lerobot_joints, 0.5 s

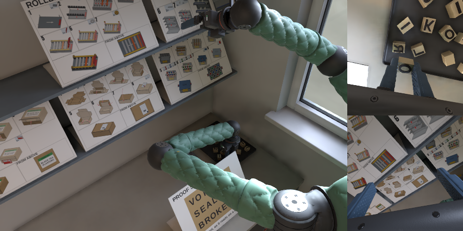R joints 115 -14 -52 80 56 -92 86, 589 440 945, 69 52 -51, 29 -84 -46, 110. L joints 81 47 -105 104 78 -70 91, 735 230 80, 0 0 -100, 52 -86 0, 25. Torso joints 870. Base. Camera -372 644 1442, 74 -8 -67, -15 -99 -5
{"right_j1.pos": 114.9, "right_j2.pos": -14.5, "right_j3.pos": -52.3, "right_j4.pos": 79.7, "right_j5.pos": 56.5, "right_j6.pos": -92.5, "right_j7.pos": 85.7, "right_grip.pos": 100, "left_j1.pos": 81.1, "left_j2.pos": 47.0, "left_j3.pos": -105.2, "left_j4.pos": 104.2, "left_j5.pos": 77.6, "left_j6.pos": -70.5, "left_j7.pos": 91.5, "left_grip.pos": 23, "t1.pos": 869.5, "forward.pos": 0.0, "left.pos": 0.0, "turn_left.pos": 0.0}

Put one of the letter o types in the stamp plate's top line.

{"right_j1.pos": 114.8, "right_j2.pos": -14.4, "right_j3.pos": -52.3, "right_j4.pos": 79.8, "right_j5.pos": 56.5, "right_j6.pos": -92.5, "right_j7.pos": 85.7, "right_grip.pos": 100, "left_j1.pos": 83.6, "left_j2.pos": 50.7, "left_j3.pos": -106.2, "left_j4.pos": 94.6, "left_j5.pos": 83.2, "left_j6.pos": -69.2, "left_j7.pos": 35.7, "left_grip.pos": 0, "t1.pos": 870.0, "forward.pos": 0.1, "left.pos": -0.1, "turn_left.pos": 0.0}
